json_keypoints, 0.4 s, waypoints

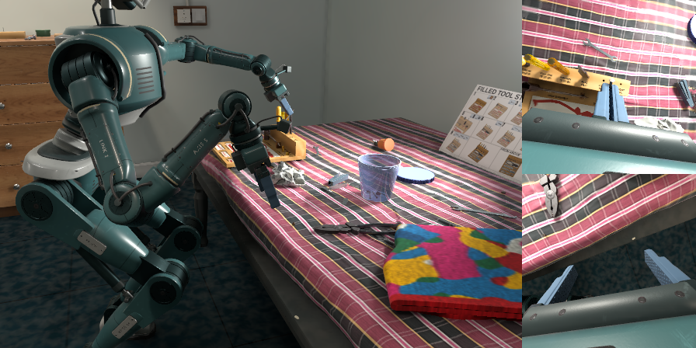R 454 -316 178, 34 0 -94, 22 -97 8, 110. L 520 485 184, 50 18 -84, 35 -94 1, 3. Base. Camera 466 -1279 575, -3 94 -34, 100 3 0
{"right": {"points": [412.8, -315.7, 290.7, 439.8, -252.3, 172.9, 467.9, -378.9, 183.1]}, "left": {"points": [459.0, 463.4, 285.6, 523.6, 474.7, 184.5, 515.5, 496.1, 184.3]}, "base": [0.0, 0.0, 0.000]}

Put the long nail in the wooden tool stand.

{"right": {"points": [411.3, -316.1, 290.4, 439.5, -252.4, 173.0, 467.8, -378.9, 183.2]}, "left": {"points": [466.4, 471.8, 272.3, 530.6, 484.6, 171.2, 523.3, 503.5, 171.0]}, "base": [-0.1, 0.0, 0.000]}
